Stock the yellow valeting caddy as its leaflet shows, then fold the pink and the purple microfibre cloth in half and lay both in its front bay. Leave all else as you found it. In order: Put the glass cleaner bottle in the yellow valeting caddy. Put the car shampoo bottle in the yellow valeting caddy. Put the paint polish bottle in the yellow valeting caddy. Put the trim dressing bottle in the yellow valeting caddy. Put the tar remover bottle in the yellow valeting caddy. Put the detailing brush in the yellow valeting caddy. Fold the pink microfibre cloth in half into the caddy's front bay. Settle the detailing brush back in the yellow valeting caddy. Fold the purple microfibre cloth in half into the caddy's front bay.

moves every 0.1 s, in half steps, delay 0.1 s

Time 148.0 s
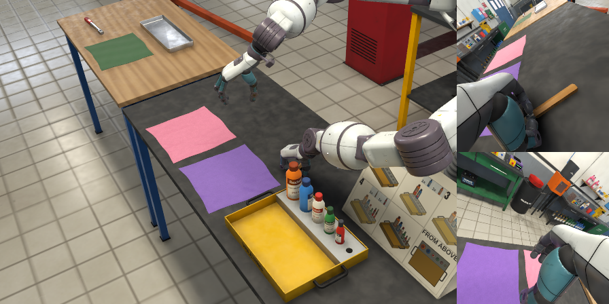C539 R490748621502600508400501505069t521513653i530602655m505603654e581691712 L533825607500600500575500434003t524459633i527426635m508446593e605718503

Lt500499499i500501499m500500499
Lt500497498i500503498m500500496
Lt501495498i501505498
Lm500500496
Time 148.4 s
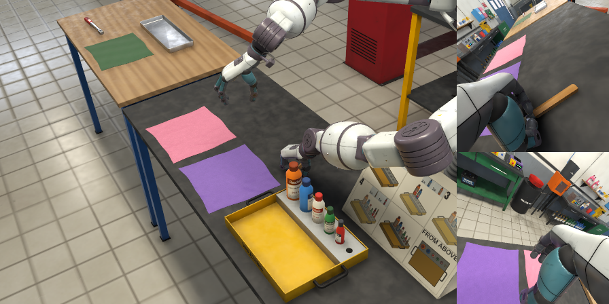C539 R490748621502600508400501505069t521513653i530602655m505603654e581691712 L534825607500600500575500434001t524458633i527427634m509446590e605718503

Li501505499m500500496
Lt500496499m500500496
L502500499m500500496
L502492499t500495498m500500496
